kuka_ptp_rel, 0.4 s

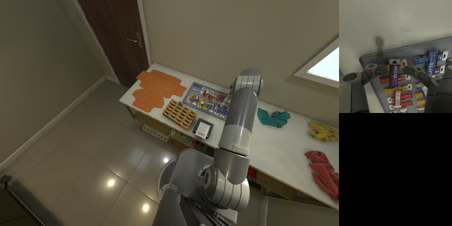R joints -6 70 -24 57 6 73 160, 760 -60 840, -6 2 -100, -95 31 6, 35, tips 0 -31 158, 30 125 157, 0 28 160, -30 124 157. Torso joints 806. Base. Camera 1 184 1658, 45 21 -87, 41 -91 0

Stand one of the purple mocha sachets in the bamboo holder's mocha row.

PTP_REL {A1 0.18, A2 1.90, A3 0.33, A4 -0.35, A5 1.09, A6 -1.93, A7 0.47}
GRIP(34.7)
